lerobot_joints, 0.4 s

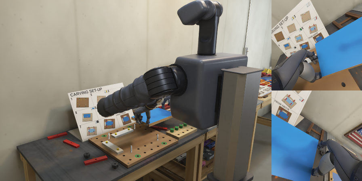R joints 55 61 -75 105 40 -52 57, 553 -275 72, 0 6 -100, 100 2 0, 77, tips 8 3 124, 20 96 125, 6 95 125, -10 41 65, -21 39 58. L joints 60 16 -89 106 24 -97 104, 478 -8 71, 1 -6 -100, -96 -28 0, 34, tips 15 -22 124, 24 -72 126, 6 -71 126, -10 -40 66, -21 -39 60. Torso joints 790. Base. Camera -557 763 628, 79 -55 -26, -57 -82 0
{"right_j1.pos": 54.7, "right_j2.pos": 60.5, "right_j3.pos": -75.2, "right_j4.pos": 105.2, "right_j5.pos": 40.4, "right_j6.pos": -51.8, "right_j7.pos": 57.2, "right_grip.pos": 80, "right_thumb_x.pos": 7.9, "right_thumb_y.pos": 3.0, "right_thumb_z.pos": 124.1, "right_index_x.pos": 20.1, "right_index_y.pos": 95.9, "right_index_z.pos": 125.0, "right_middle_x.pos": 6.5, "right_middle_y.pos": 94.6, "right_middle_z.pos": 125.2, "right_ring_x.pos": -9.8, "right_ring_y.pos": 40.8, "right_ring_z.pos": 65.3, "right_little_x.pos": -21.0, "right_little_y.pos": 39.4, "right_little_z.pos": 58.4, "left_j1.pos": 60.1, "left_j2.pos": 16.4, "left_j3.pos": -89.1, "left_j4.pos": 106.0, "left_j5.pos": 23.8, "left_j6.pos": -96.9, "left_j7.pos": 104.1, "left_grip.pos": 35, "left_thumb_x.pos": 15.1, "left_thumb_y.pos": -22.4, "left_thumb_z.pos": 124.4, "left_index_x.pos": 23.6, "left_index_y.pos": -71.6, "left_index_z.pos": 125.5, "left_middle_x.pos": 6.2, "left_middle_y.pos": -71.0, "left_middle_z.pos": 125.6, "left_ring_x.pos": -9.7, "left_ring_y.pos": -40.5, "left_ring_z.pos": 66.3, "left_little_x.pos": -21.5, "left_little_y.pos": -38.8, "left_little_z.pos": 60.0, "t1.pos": 790.5, "forward.pos": 0.0, "left.pos": 0.0, "turn_left.pos": 0.0}

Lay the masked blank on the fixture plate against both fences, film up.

{"right_j1.pos": 52.5, "right_j2.pos": 52.7, "right_j3.pos": -76.1, "right_j4.pos": 115.5, "right_j5.pos": 29.9, "right_j6.pos": -64.5, "right_j7.pos": 70.1, "right_grip.pos": 84, "right_thumb_x.pos": 15.0, "right_thumb_y.pos": -1.1, "right_thumb_z.pos": 124.3, "right_index_x.pos": 23.3, "right_index_y.pos": 93.7, "right_index_z.pos": 126.1, "right_middle_x.pos": 6.5, "right_middle_y.pos": 94.4, "right_middle_z.pos": 125.2, "right_ring_x.pos": -9.9, "right_ring_y.pos": 40.8, "right_ring_z.pos": 65.4, "right_little_x.pos": -21.4, "right_little_y.pos": 39.5, "right_little_z.pos": 57.7, "left_j1.pos": 58.5, "left_j2.pos": 31.5, "left_j3.pos": -90.9, "left_j4.pos": 122.2, "left_j5.pos": 21.3, "left_j6.pos": -96.7, "left_j7.pos": 105.7, "left_grip.pos": 34, "left_thumb_x.pos": 22.7, "left_thumb_y.pos": -24.0, "left_thumb_z.pos": 124.2, "left_index_x.pos": 25.4, "left_index_y.pos": -71.7, "left_index_z.pos": 125.6, "left_middle_x.pos": 6.1, "left_middle_y.pos": -71.0, "left_middle_z.pos": 125.7, "left_ring_x.pos": -9.7, "left_ring_y.pos": -40.5, "left_ring_z.pos": 66.3, "left_little_x.pos": -20.9, "left_little_y.pos": -38.8, "left_little_z.pos": 59.5, "t1.pos": 790.4, "forward.pos": 0.0, "left.pos": 0.0, "turn_left.pos": 0.0}
